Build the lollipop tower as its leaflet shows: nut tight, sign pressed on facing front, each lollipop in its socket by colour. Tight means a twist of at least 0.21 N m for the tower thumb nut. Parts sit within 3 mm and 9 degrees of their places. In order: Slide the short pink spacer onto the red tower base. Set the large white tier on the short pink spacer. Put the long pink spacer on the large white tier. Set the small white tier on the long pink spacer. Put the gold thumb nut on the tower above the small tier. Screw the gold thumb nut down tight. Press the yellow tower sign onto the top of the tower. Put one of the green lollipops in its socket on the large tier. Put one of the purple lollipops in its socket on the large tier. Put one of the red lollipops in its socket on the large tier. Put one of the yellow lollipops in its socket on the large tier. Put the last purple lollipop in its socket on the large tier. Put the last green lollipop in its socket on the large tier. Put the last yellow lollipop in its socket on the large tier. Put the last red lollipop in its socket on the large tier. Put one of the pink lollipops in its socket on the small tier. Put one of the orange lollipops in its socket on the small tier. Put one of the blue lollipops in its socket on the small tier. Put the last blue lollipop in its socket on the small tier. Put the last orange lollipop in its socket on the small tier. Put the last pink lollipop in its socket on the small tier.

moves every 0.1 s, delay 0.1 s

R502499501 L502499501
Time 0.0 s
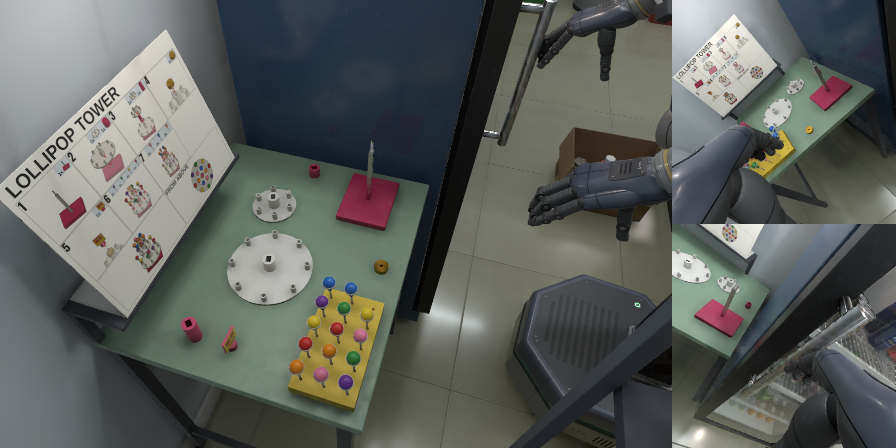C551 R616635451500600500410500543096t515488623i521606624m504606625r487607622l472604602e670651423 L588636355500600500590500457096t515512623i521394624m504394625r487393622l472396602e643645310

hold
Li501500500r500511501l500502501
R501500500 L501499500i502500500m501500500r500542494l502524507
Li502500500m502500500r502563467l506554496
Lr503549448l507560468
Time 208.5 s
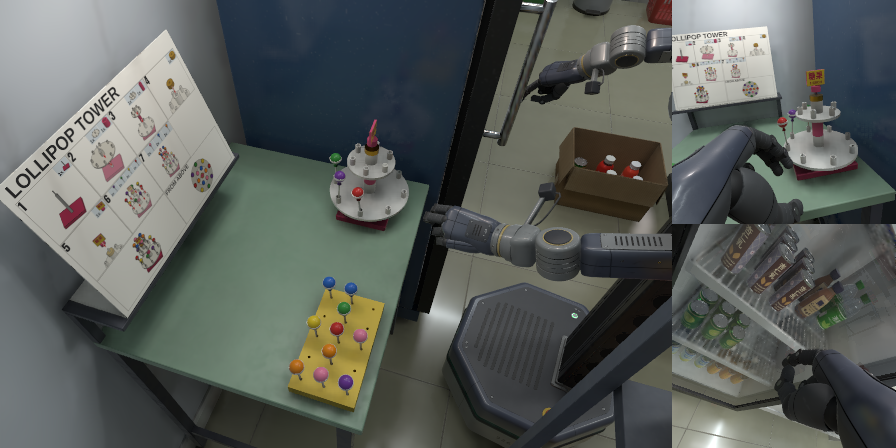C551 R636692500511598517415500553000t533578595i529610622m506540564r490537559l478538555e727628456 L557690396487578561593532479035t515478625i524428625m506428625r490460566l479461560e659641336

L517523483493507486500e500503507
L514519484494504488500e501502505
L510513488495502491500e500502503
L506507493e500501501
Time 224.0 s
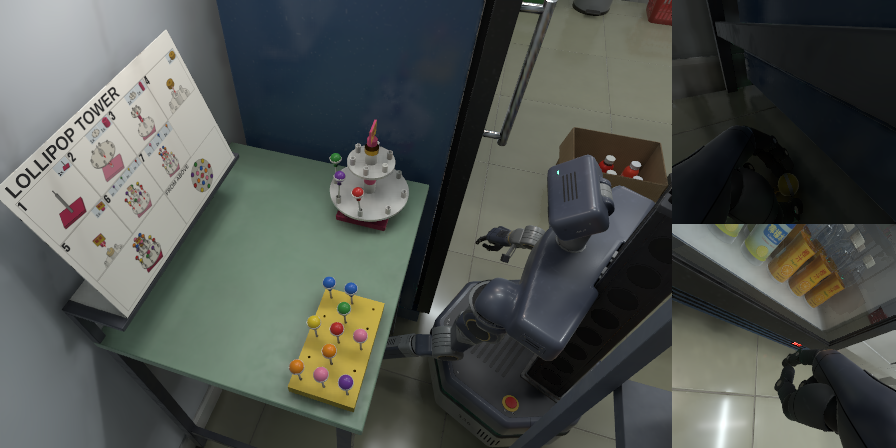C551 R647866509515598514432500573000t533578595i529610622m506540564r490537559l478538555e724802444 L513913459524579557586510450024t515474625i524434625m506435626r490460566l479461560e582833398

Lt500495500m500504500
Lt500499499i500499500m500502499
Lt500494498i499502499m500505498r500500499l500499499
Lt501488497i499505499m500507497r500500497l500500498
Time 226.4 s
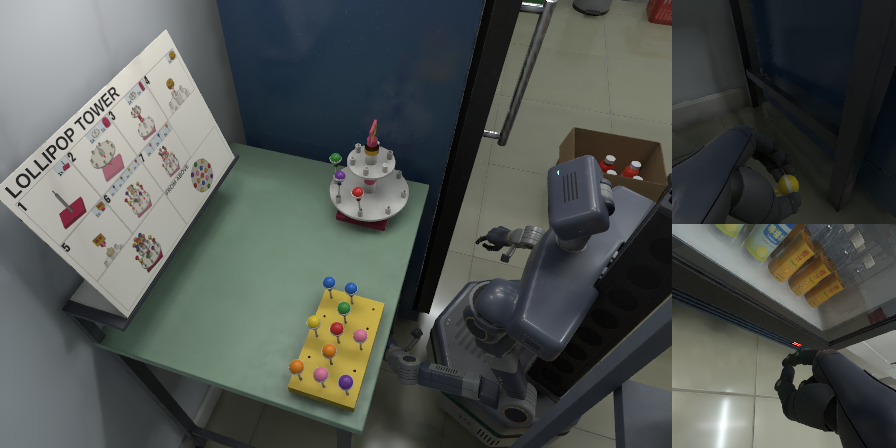C551 R647866509515598514432500573000t533578595i529610622m506540564r490537559l478538555e724802444 L543874422521584551585511448016t516470624i523439625m506439625r490458556l478458551e622821349

L524496490500501500500
L514499495
L504500498
hold
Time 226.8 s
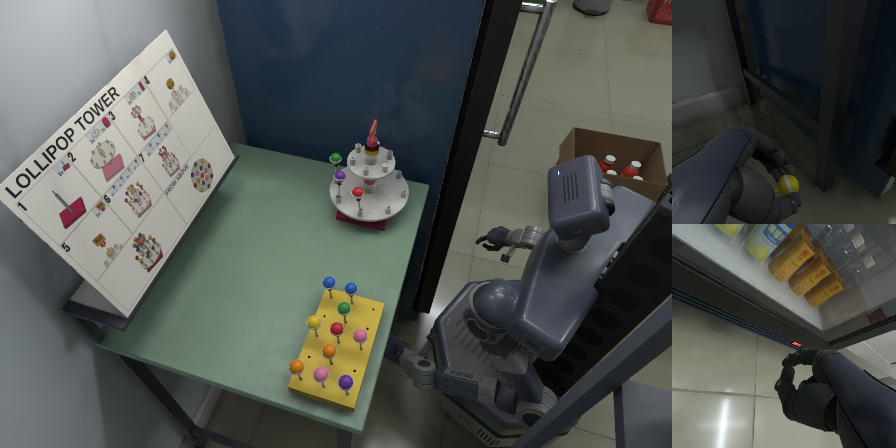C551 R647866509515598514432500573000t533578595i529610622m506540564r490537559l478538555e724802444 L550873419521584551584511447016t516470624i523439625m506439625r490458556l478458551e628816346

L500500500
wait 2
L500501500
Lt500485495r500499500
hold
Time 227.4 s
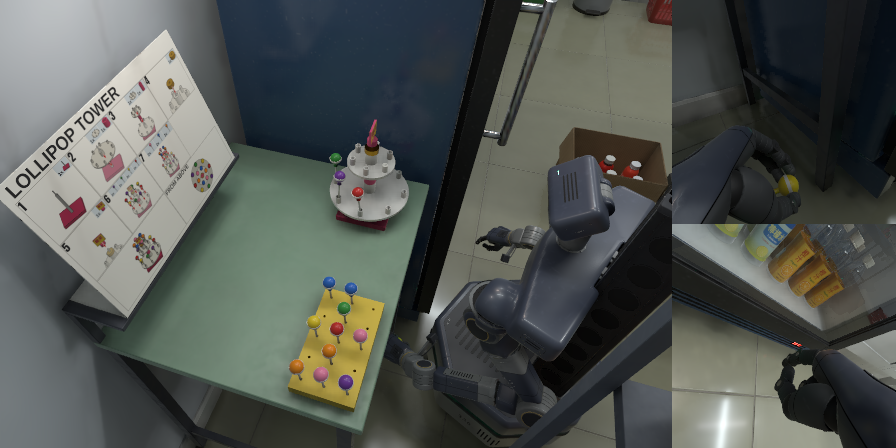C551 R647866509515598514432500573000t533578595i529610622m506540564r490537559l478538555e724802444 L550873419521584551584511447016t515470624i523439625m506439625r490458556l478458551e627816346

L499500499
hold
L500500500
B497498504
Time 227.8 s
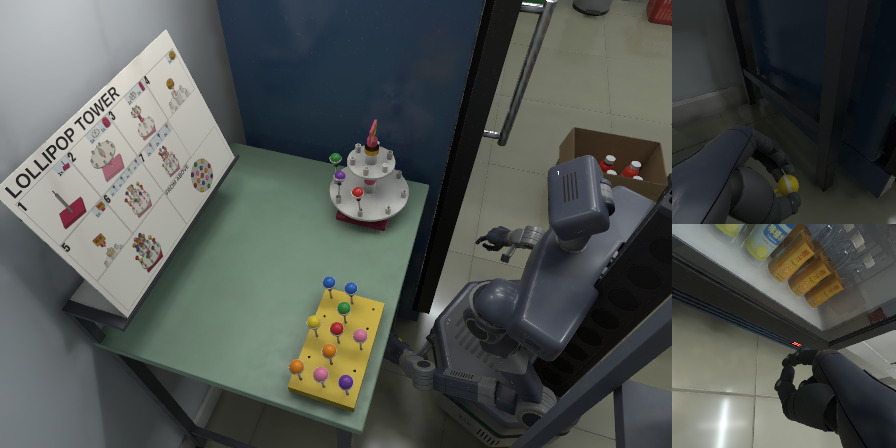C551 R647866509515598514432500573000t533578595i529610622m506540564r490537559l478538555e724802444 L550873419521584551584511447016t515470624i523439625m506438625r490457556l478458551e627816346

B489494518
L500499500499500501500 B479487536
B470481550
B465478558
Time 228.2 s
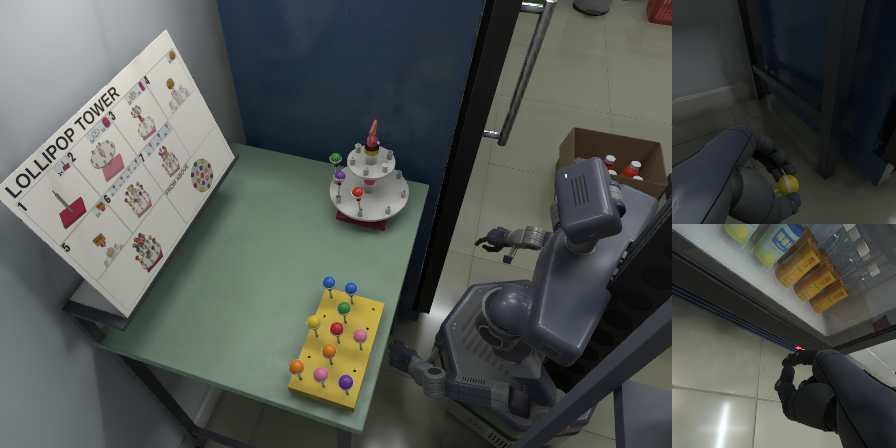C551 R647866507514598515425500566000t533578595i529610622m506540564r490537559l478538555e730802450 L558873408516584552589511456016t515470624i523439625m506438625r490457556l478458551e643816343

B465479558
B470482551
B478486538
B488492521
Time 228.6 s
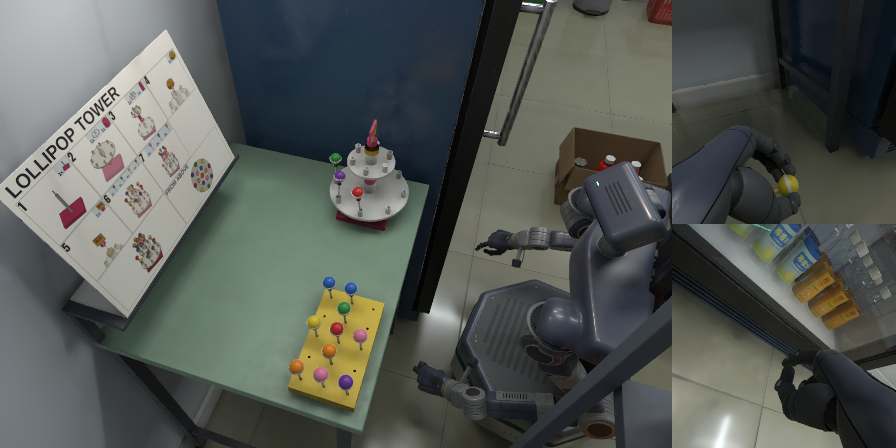C551 R647866504511598517415500553000t533578595i529610622m506540564r490537559l478538555e738802460 L575873392507584554595511470016t515470624i523439625m506438625r490457556l478458551e669816341

hold
hold
hold
hold
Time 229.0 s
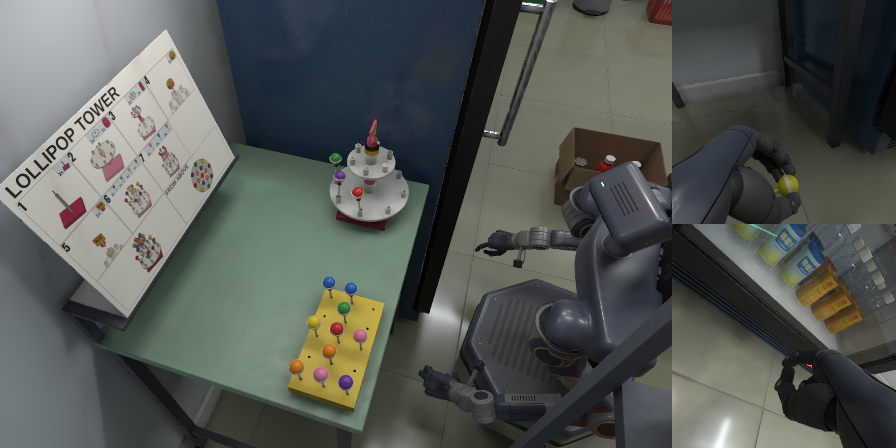C551 R647866504511598517415500553000t533578595i529610622m506540564r490537559l478538555e738802461 L576873391507584554595511471016t515470624i523439625m506438625r490457556l478458551e670816342

hold
R500499500 L500499500
R500497500e500497500 L500497500e500497500
R500493500e500493500 L500493500e500493500
R500490500e500490500 L500490500e500489500
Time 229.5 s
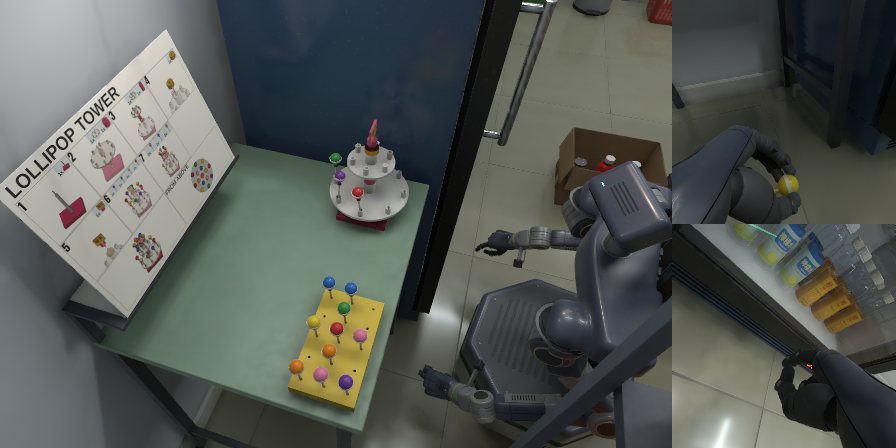C551 R647865504511598517415500553000t533578595i529610622m506540564r490537559l478538555e738800461 L576872392507584554595511471016t515470624i523439625m506438625r490457556l478458551e670814342

R500487500e500487500 L500487500t499486496e500487500
R500484500e500484500 L500485500e500484500
R500481500e500481500 L500482500e500481500
R500479500e500479500 L500479500e500479500
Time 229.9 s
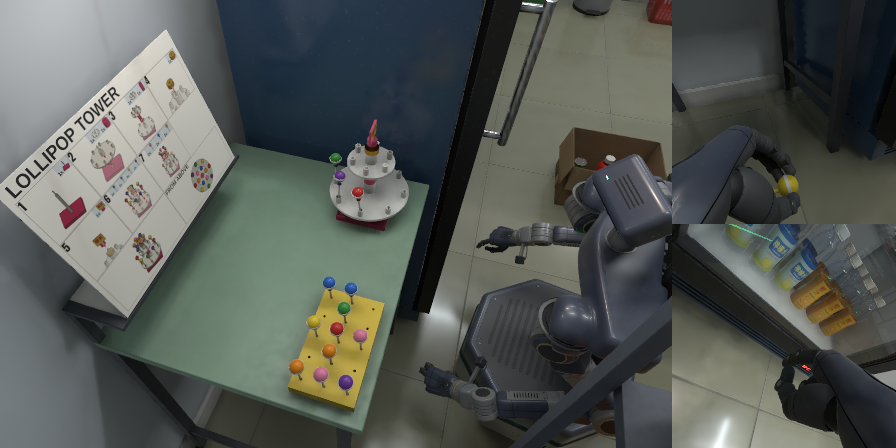C551 R647859504511598517415500553000t533578595i529610622m506540564r490537559l478538555e738793461 L576865392507584554595511471016t514470624i523440625m506438625r490457556l478458551e670807341

R500476500e500478500 L500476500e501478500
R500473500e501478501 L500473500e501478500
R500476500e501479501 L500476499e501479500
R500481500e500480500 L500480499e500480500
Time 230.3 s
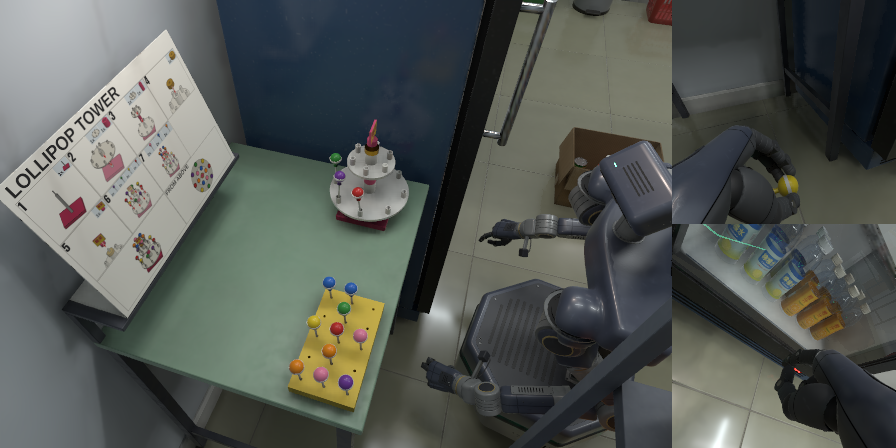C551 R647848504511598517415500553000t533578595i529610622m506540564r490537559l478538555e738783461 L576854392507584554595511471016t514470624i523440625m506438625r490457556l478458551e671797341

R500480500e500480500 L500480500e500480500
R500479500e500480500 L500479501e500480500
R500481500e500480500 L500481500e500480500
R500481500e500480500 L500481500e500480500
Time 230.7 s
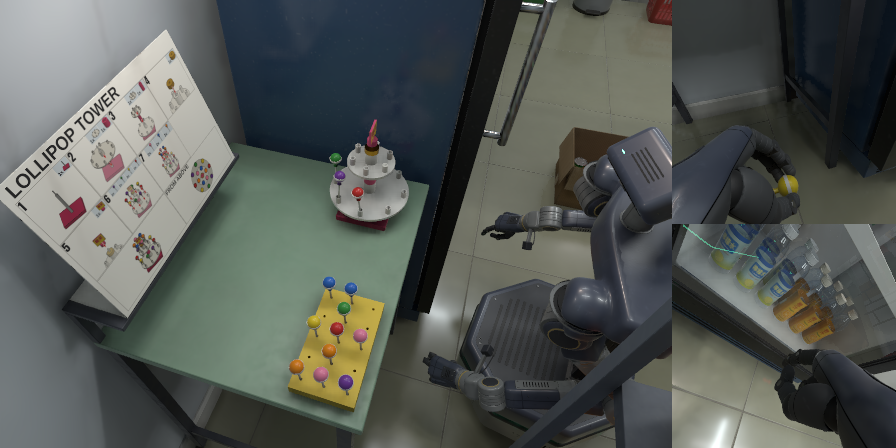C551 R647839504511598517415500553000t533578595i529610622m506540564r490537559l478538555e738774461 L576845392507584554595511471016t514470624i523440625m506438625r490457556l478458551e671788341

R500479500e500480500 L500479500e500480500
R500480500e500480500 L500480500t501486496e500480500
R500479500e500480500 L500480500e500480500
R500480500e500480500 L500480500e500480500
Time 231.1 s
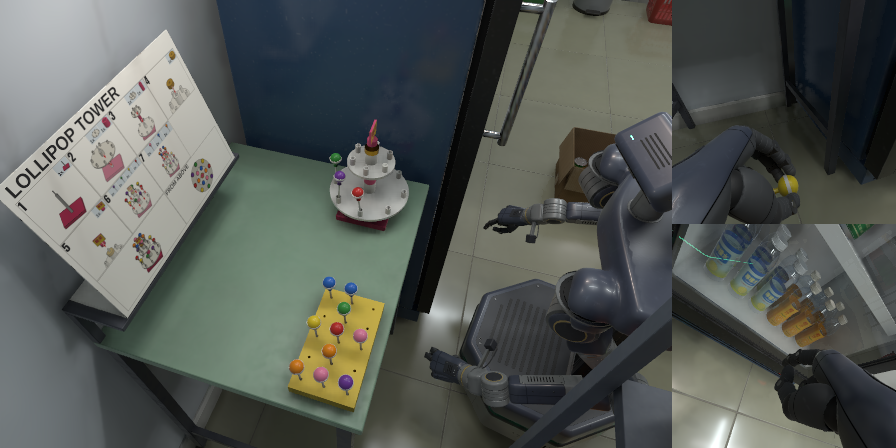C551 R647830504511598517415500553000t533578595i529610622m506540564r490537559l478538555e738765461 L576837391507584554595511471016t514470624i523440625m506438625r490457556l478458551e671780341

R500481500e500480500 L500480500e500480500
R500481500e500480499 L500481500e500480500
R500479500e500480500 L500480500e500480500
R500479500e500480500 L500479500e500480500
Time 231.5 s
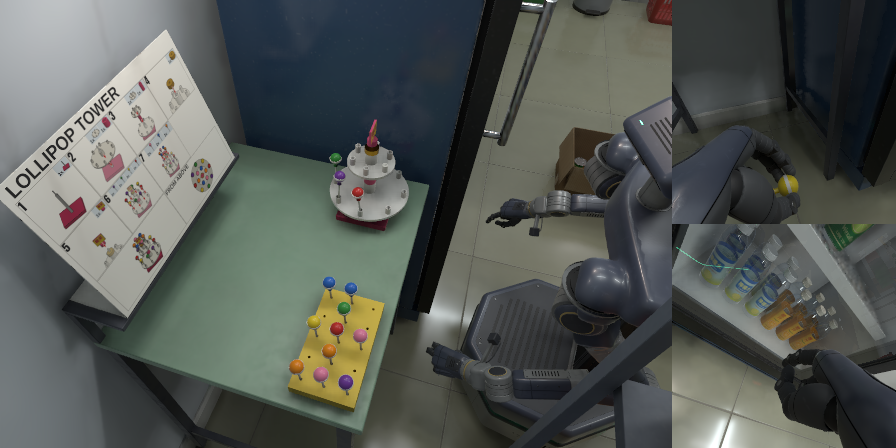C551 R647820504511598517415500553000t533578595i529610622m506540564r490537559l478538555e738756461 L576826392507584554595511471016t515470624i523440625m506439625r490457556l478458551e671771341

R500480500e500480500 L500480500e500480500
R500481500e500480500 L500481500e500480500
R500481500e500480500 L500481500e500480500
R500479500e500480500 L500479500e500480500
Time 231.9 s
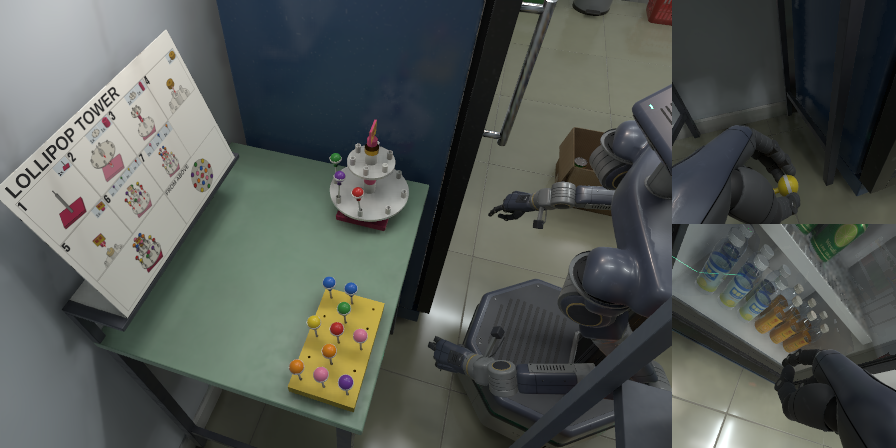C551 R647811504511598517415500553000t533578595i529610622m506540564r490537559l478538555e738747461 L576818392507584554595511471016t515470624i523440625m506439625r490457556l478458551e671762341

R500479500e500480500 L500479500e500480500
R500480500e500480500 L500480499e500480500
R500480499e500480500 L500480499e500480500
R500480499e500480500 L500480500e500480500
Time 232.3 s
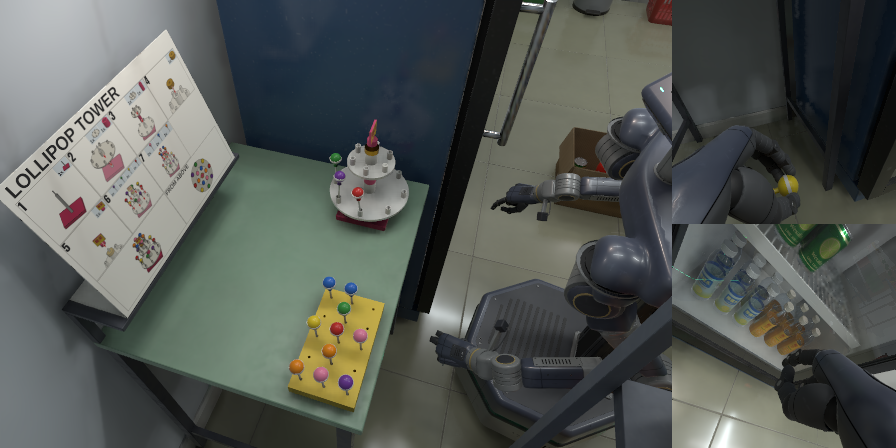C551 R647803504511598517415500553000t533578595i529610622m506540564r490537559l478538555e738738461 L576810391507584554595511471016t515470624i523440625m506439625r490457556l478458551e671753341

R500481500e500481500 L500481500e500480500
R500481500e500481500 L500481500e500480500
R500480500e500480500 L500480500e500480500
R500479500e500480500 L500479500e500480500
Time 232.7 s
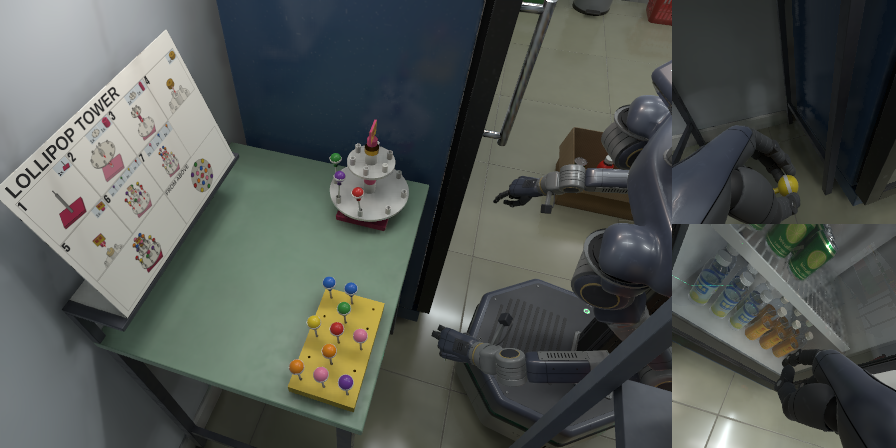C551 R647794503511598517415500553000t533578595i529610622m506540564r490537559l478538555e738730461 L576801391507584554595511471016t515470624i523440625m506439625r490457556l478458551e671744341

R500480500e500480500 L500480500e500480500
R500481500e500480500 L500481500e500480500
R500480500e500480500 L500480500e500480500
R500479500e500480500 L500480500e500480500
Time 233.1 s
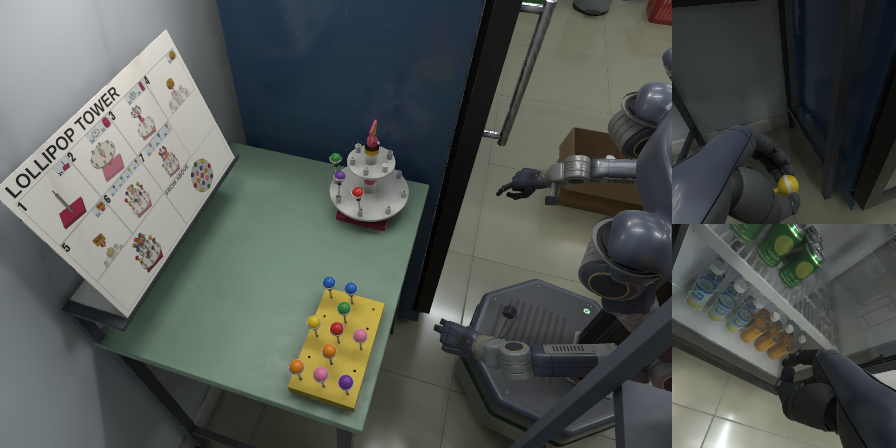C551 R647785504511598517415500553000t533578595i529610622m506540564r490537559l478538555e738721461 L576792391507584554595511471016t515470624i523440625m506439625r490457556l478458551e671735341

R500480500e500480500 L500480500e500480500
R500481500e500480500 L500481500e500480500
R500480500e500480500 L500480500e500480500
R500479500e500480500 L500480500e500480500
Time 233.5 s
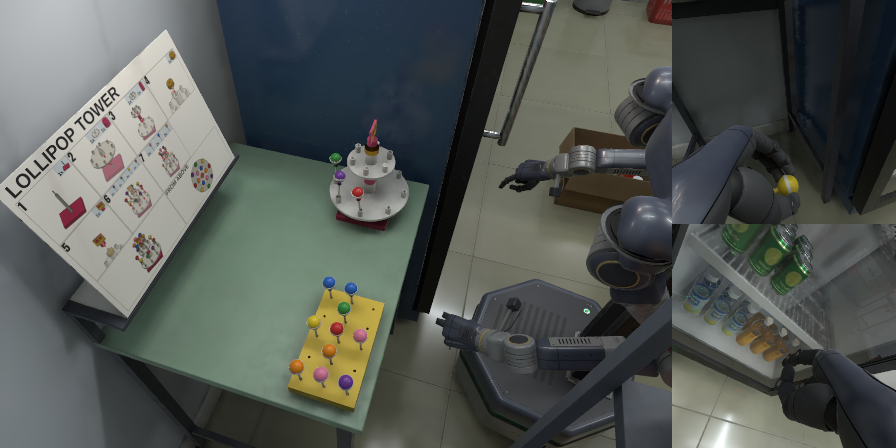C551 R647776504511598517415500553000t533578595i529610622m506540564r490537559l478538555e738712461 L576783391507584554595511471016t515470624i523440625m506439625r490457556l478458551e671726341

R500481500e500481499 L500481500e500480500
R500484500e499482499 L500484500e499481500
R500487500e499483499 L500487500e499483500
R500490500e499488500 L500490500t502486496m500510496e499488500
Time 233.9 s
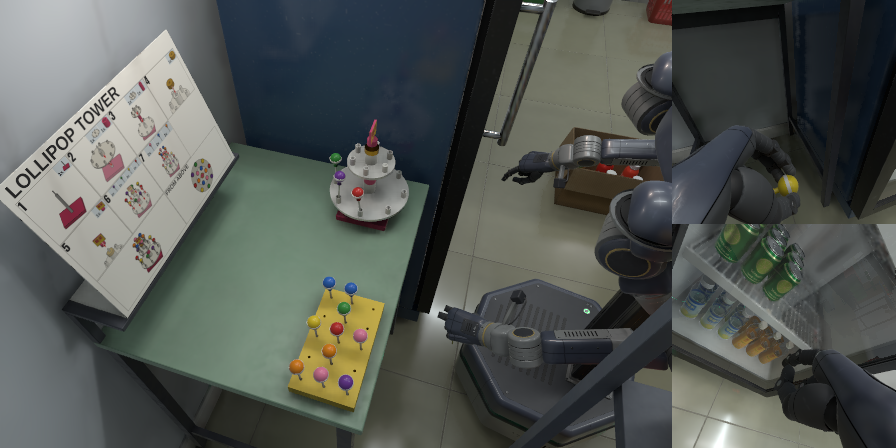C551 R647769504511598517415500553000t533578595i529610622m506540564r490537559l478538555e738703461 L576775392507584554595511471016t515470624i523440625m506439625r490457556l478458551e670717341

R500494499e500493500 L500494500e500493500
R500497499 L500497500
R500498500
hold
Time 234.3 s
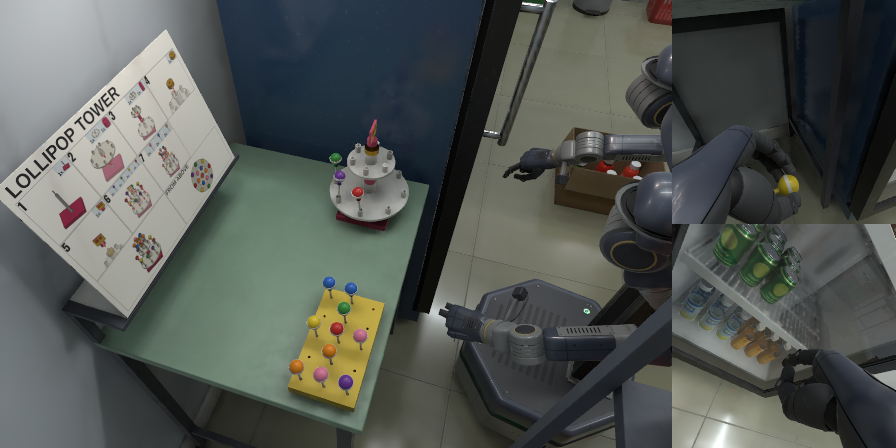C551 R647766504511598517415500553000t533578595i529610622m506540564r490537559l478538555e738702461 L576773392507584554595511471016t516471624i523440625m506439625r490457556l478458551e670716341

hold
L500499499
R500498500 L500497499
R500494500e500495500 L500494500e500494500
R500490500e500489499 L500490500e500489500
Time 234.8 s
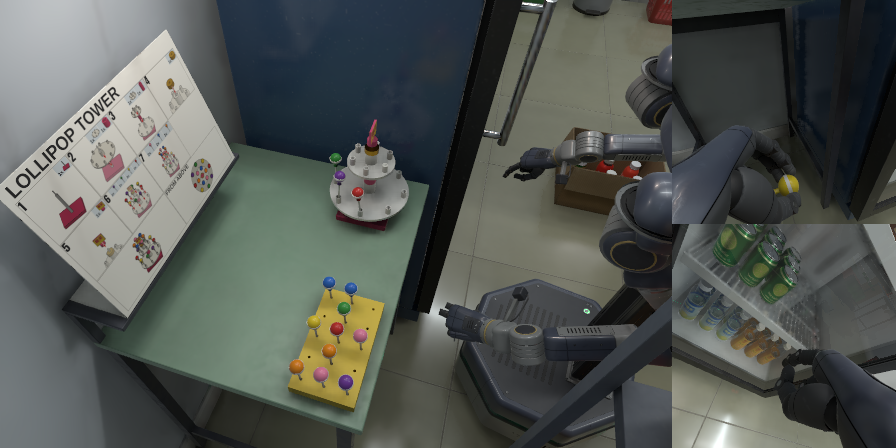C551 R647766504511598517415500553000t533578595i529610622m506540564r490537559l478538555e738701461 L576772391507584554595511471016t516471624i523440625m506439625r490457556l478458551e670715341

R500485500e500485499 L500486500e500485500
R500481500e500482500 L500482500e500482500
R500477500e500479501 L500477500e500480500
R500474500e501478501 L500474500e501479500
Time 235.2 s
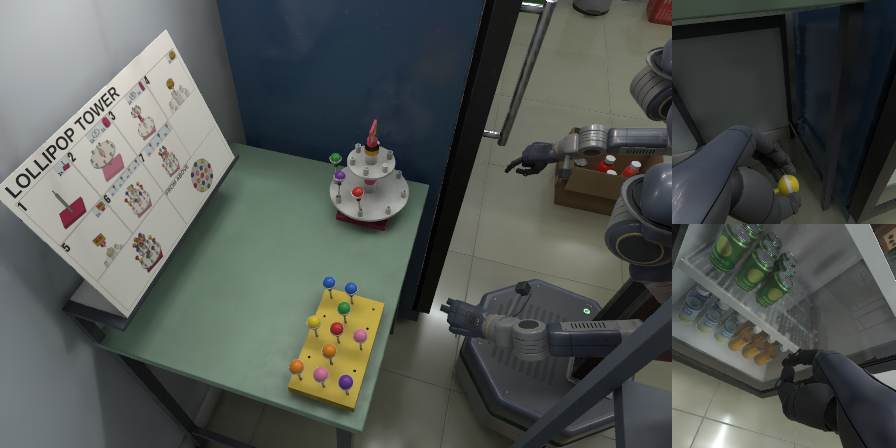C551 R647758504511598517415500553000t533578595i529610622m506540564r490537559l478538555e738693461 L576765392507584554595511471016t516471624i523440625m506439625r490457556l478458551e671707341

R500477500e500479500 L500477500e501479500
R500479500e500479500 L500478500t500485496e500479500
R500479499e500479500 L500479500e500479500
R500479499e500480500 L500479499e500480500
